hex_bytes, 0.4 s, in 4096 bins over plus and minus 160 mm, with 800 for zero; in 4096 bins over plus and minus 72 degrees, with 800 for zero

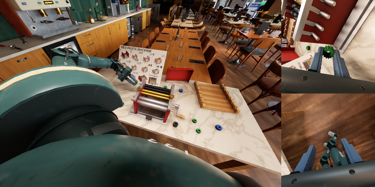R 451 315 -248, -2 100 -2, -23 -3 -97, 59. L -43 455 553, 74 63 -25, -65 76 -1, 23. Base. Head 48 46. Camera 568, 0 72 69, 100 0 0

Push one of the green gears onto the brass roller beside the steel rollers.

800800800800800800774B028777AFB6D86093FFF1800800800800800
